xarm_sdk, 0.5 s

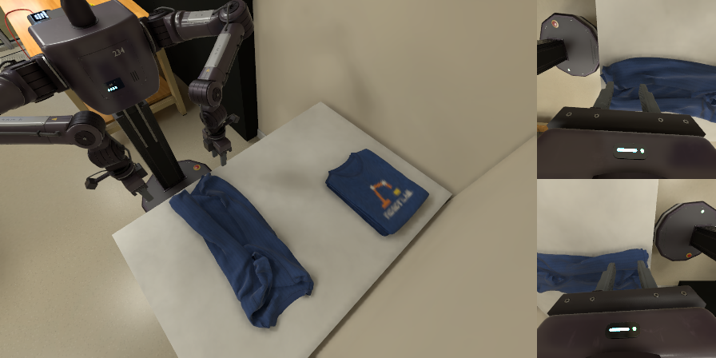R 462 -158 209, 9 5 -99, -100 0 -9, 39. L 482 121 177, 0 -9 -100, 100 0 0, 45. Base. Camera 1039 -129 942, -40 36 -84, 67 74 0
right.set_servo_cartesian([461.8, -157.5, 209.3, -174.9, 3.1, -89.8])
right.set_gripper_position(303)
left.set_servo_cartesian([482.3, 120.7, 176.6, -179.8, 5.1, 89.8])
left.set_gripper_position(351)
base.move(0.0, 0.0, 0.0)

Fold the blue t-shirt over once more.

right.set_servo_cartesian([450.8, -144.2, 178.9, -175.0, 5.1, -89.8])
right.set_gripper_position(388)
left.set_servo_cartesian([468.6, 105.2, 154.0, -180.8, 6.6, 89.7])
left.set_gripper_position(398)
base.move(-0.2, 0.0, 0.0)
